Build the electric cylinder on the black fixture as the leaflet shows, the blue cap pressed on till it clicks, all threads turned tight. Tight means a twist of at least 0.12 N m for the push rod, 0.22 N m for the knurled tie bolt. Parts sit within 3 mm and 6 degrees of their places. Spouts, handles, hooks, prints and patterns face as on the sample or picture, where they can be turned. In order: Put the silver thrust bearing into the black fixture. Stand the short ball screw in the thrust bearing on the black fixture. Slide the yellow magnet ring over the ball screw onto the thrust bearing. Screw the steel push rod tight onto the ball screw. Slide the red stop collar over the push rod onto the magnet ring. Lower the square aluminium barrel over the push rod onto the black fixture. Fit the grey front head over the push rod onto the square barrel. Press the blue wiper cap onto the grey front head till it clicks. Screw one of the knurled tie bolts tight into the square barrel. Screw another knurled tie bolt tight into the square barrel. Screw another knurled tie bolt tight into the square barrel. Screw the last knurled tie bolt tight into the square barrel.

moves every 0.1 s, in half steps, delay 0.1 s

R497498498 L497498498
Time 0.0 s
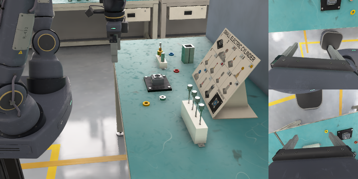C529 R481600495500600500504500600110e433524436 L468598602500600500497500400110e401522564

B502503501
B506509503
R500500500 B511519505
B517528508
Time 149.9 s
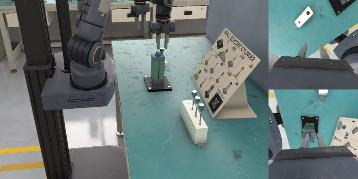C529 R530625579500600500598500522035e477526538 L506619639500600500438500422043e437522643

R510466451500470500500
R516478423500454500500
R521490405500442500500
R523500396500434500500
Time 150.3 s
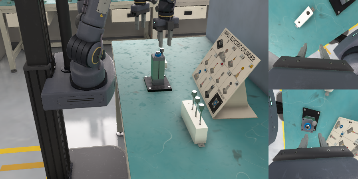C529 R533619567500600500588500547036e477523529 L506619639500600500438500422043e437522643

R523504396500430500500
R524504394500426500500
R523504396500426500500
R523504396500424500500
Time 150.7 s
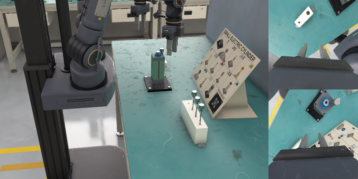C529 R539620545500600500553500585036e479522514 L506619639500600500438500422043e437522643

R523504399500422500500
R525504395498420499500
R524504394498422499500
R523504396500424500500
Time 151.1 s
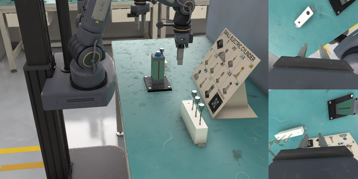C529 R545621522500600500498500600036e480523502 L506619639500600500438500422043e437522643

R523504399500428500500
R524504397498430499500
R522506400498436499500
R519514408500442500500
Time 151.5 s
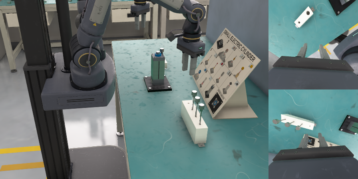C529 R550622501500600500449500586036e481526494 L506619639500600500438500422043e437522643

R517522424500454500500
R512526449498470499500
R504524473498486499500
R500514493
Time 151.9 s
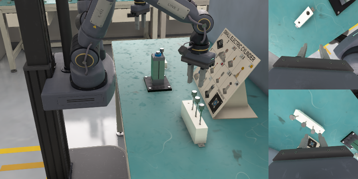C529 R553627486500600500426500568036e485529489 L506619638500600500438500422043e437522643

hold
R497500500500500500500
R497498500
hold
R497506500
R497514500
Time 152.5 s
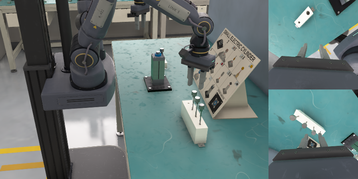C529 R553629486500600500426500567036e486529488 L506619639500600500438500422043e437522643

R496526502
R496532502
R496528502
R497518500501500498465
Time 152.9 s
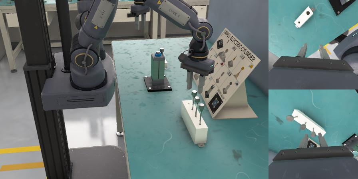C529 R553634486500600500426500567036e489531489 L506619639500600500438500422043e437522643

R498512499
hold
hold
R499498502
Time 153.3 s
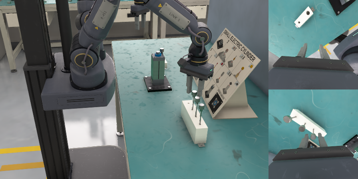C529 R553637486500600501426500567027e490532488 L506619639500600500438500422043e437522643

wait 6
R499498502
hold
hold
R499482502
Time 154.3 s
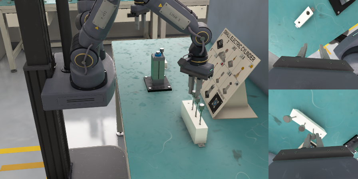C529 R553637486500600500426500567018e490532488 L506619639500600500438500422043e437522643

R499464502
R499444502
R497432500500498500500
R497426500500496500500
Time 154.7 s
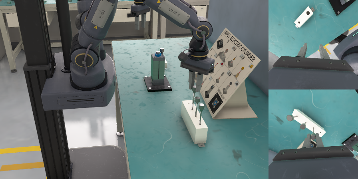C529 R553630487500600500426500567018e487530488 L506619639500600500438500422043e437522643

R497424505500490500500
R491424520500482500500
R483426537500472500500
R472442561500464500500
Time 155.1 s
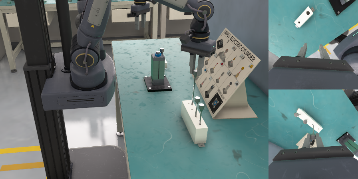C529 R552614488500600500421500561018e479526488 L506619639500600500438500422043e437522643

R464454582500458500500
R460468594500454500500
R457472602500450500500
R456476604500448500500
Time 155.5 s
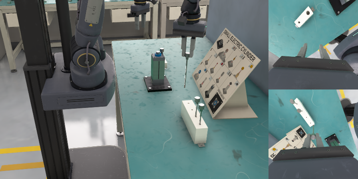C529 R546604504500600500406500535018e472523489 L506619639500600500438500422043e437522643

R456476604502448501500
R456476604502446501500
R457478602500446500500
R454478602500448500500
